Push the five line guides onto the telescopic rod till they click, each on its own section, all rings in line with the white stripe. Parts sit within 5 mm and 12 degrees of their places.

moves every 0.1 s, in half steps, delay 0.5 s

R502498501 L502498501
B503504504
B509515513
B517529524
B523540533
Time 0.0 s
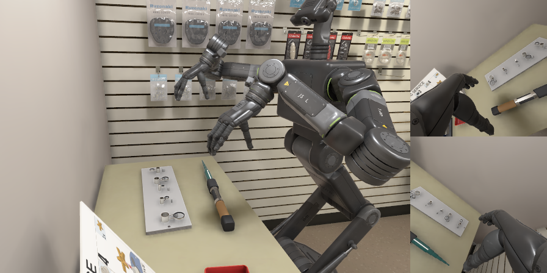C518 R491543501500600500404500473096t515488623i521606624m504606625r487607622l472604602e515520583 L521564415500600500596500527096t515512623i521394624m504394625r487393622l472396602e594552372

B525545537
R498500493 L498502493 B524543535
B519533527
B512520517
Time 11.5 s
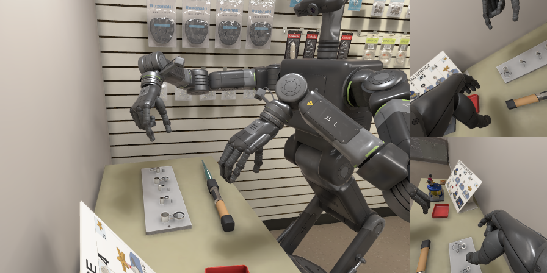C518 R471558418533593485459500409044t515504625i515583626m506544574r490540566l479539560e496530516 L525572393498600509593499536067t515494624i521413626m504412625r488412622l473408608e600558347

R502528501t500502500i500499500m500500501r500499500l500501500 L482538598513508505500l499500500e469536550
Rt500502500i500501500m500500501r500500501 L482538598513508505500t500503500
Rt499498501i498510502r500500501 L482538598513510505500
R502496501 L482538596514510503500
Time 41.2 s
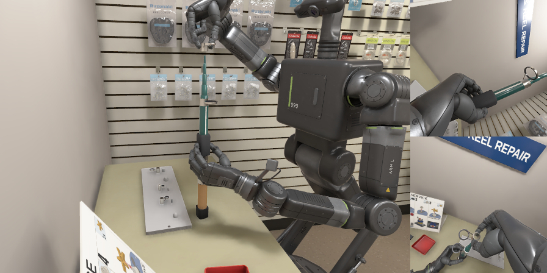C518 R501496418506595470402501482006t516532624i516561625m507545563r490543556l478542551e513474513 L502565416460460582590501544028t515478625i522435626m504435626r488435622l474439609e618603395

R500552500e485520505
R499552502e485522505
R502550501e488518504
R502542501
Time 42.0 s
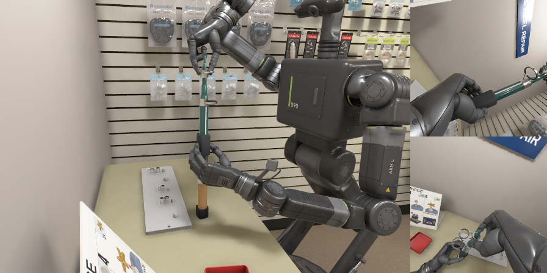C518 R501513418505596471401500483005t517533624i515561625m507545563r490543556l478542551e509479514 L502565416460460582590501544028t515478625i522435626m504435626r488435622l474439609e618603395

R501502503
Rt502534483i507465481 Lt500478494r500502500l499500500
hold
hold
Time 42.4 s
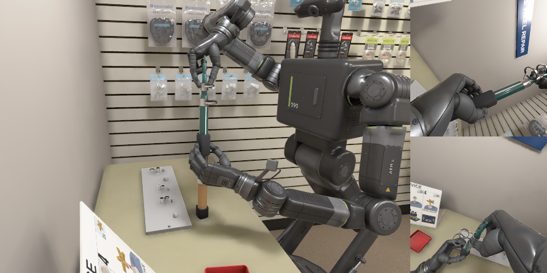C518 R502521418505596471401500483005t517533624i515561625m507545563r490543556l478542551e507482514 L502565416460460582590501544028t515478625i522435626m504435626r488435622l474439609e618603396

R500500500500488500500
R498502499500480500500
R497506501500486500500
R499508502500494500500
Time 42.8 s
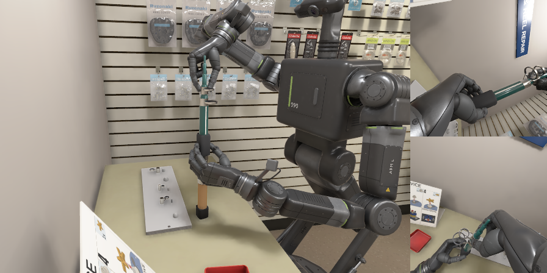C518 R502523418505595471401500483005t517533624i516561625m507545563r490543556l478542551e507483514 L502565416460460582590501544028t515478625i522436626m504435626r488435622l473439609e618603396

R502510501
R502512501
R502514501
R500516500
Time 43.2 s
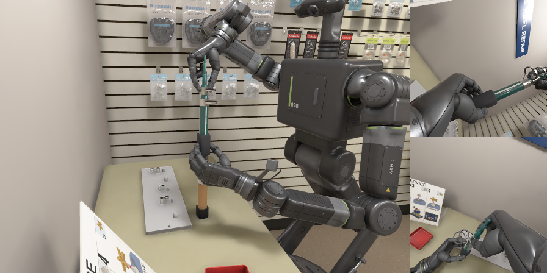C518 R501523418507596471403500476005t515533624i516561625m507545563r490543556l478542551e506484516 L502565416460460582590501544028t515478625i522435626m504435626r488435622l473438609e618603396

R499516502
R499518502
hold
hold
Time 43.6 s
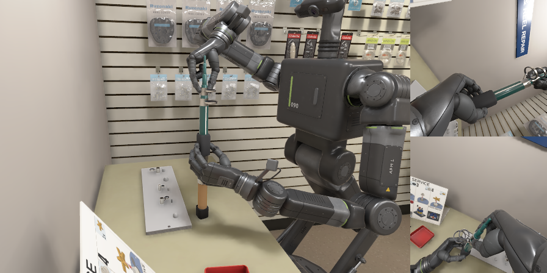C518 R502524418507595471404499474005t515533624i516561625m507545563r490543556l478542551e505485516 L502565416460460582590501544028t515478625i522435626m504435626r488435622l473438609e618603396

R498518499
hold
hold
hold
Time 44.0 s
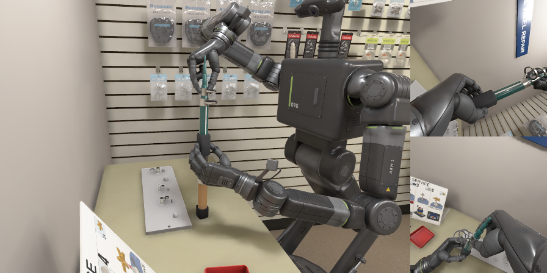C518 R502524418507595470404499474005t516533623i516561625m507545563r490543556l478542551e505485517 L502565416460460582590501544028t515478625i522435626m504435626r488435622l473438609e618603396

R500512500
R500508500t503526489i504473487
R500504500t501509497i501490497
R500502500t500499500i499500500
R500502500i499501500
Rt500499500i500502500
R500500504t500499500i500502500 Lr500503499l500501500
R499498508t500494500i500506500m500500502r500499501l500499501
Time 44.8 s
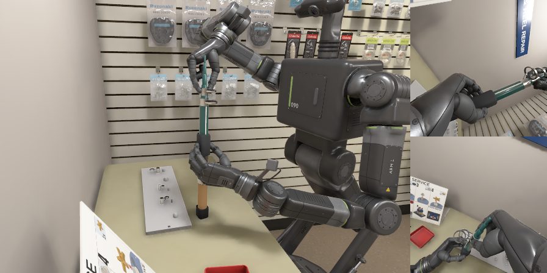C518 R502524418507595471404499474005t516533624i517561625m507545563r490543556l478542551e505485517 L502565416460460582590501544028t515478625i522435626m504435626r488435622l473438609e618603396

R494494521t499491500i499509500m500499506r500500503l500500503
R490490535500502500500t499497501i499504500m500498507r500498506l500499504e503496536
R486500546500506500500t499499501m499499507r500499503l501498506e502498542
R481514553500512500500m499500506r500498505
R471540555503524499500m500500502r500499505l500499502
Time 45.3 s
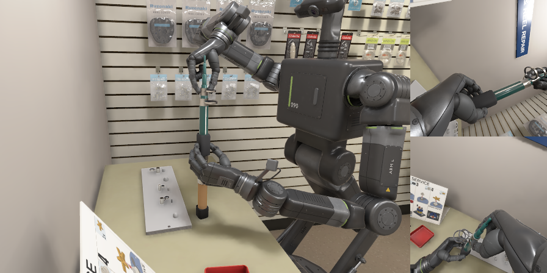C518 R501524419508596472404500474009t516530624i516564625m507545563r490543556l478542551e505485517 L502565416460460582590501544028t515478625i522435626m504435626r488435622l473438609e618603396

R464562557503532497500m500500502l500500502
R461572558503536497500m500500502
R461574558504536500500e494520521
R461576558504538500500
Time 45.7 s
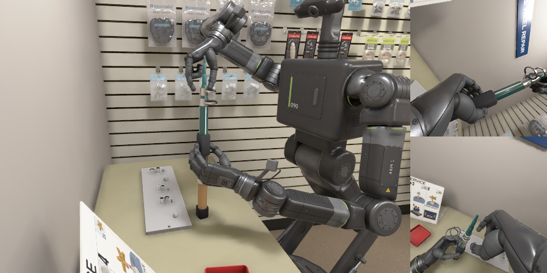C518 R499524425507596471403500475017t515525624i515570626m507543570r490542561l478541555e505485523 L502565416460460582590501544028t515478625i522435626m504435626r487436622l473439609e618603395

R461576558505538498500l501499501
R461574558505538498500
R461574558504538500500
R461576558504538500500
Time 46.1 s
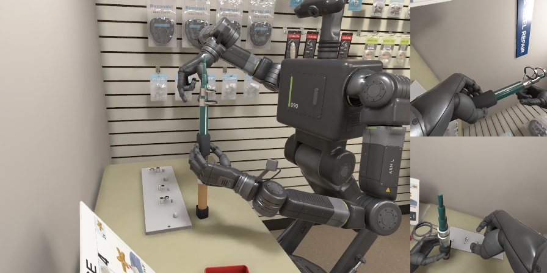C518 R492535437503596472400502496016t515525625i515569626m506543573r490541566l478540558e504490530 L502565416460460582590501544028t515478625i522435626m504435626r487436622l473439609e618603395

R459576557505538498500e491534507
R460574555503536497500e493532508
R462574556503536499500e493532506
R461576558504538500500
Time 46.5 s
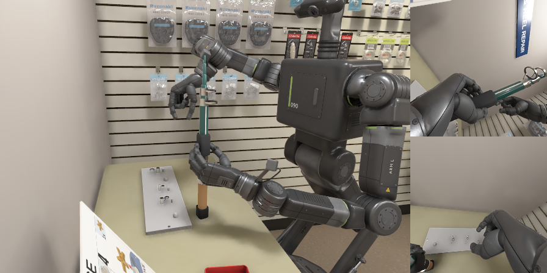C518 R483551449496597475403502524016t515525625i515569626m506543574r490541566l479539560e502496534 L502565416460460582590501544028t515478625i522435626m504435626r487436622l473439609e618603395

R462574556505538498500
R460574555505538498500
R459576557504538500500
R461576558504538500500e494540498
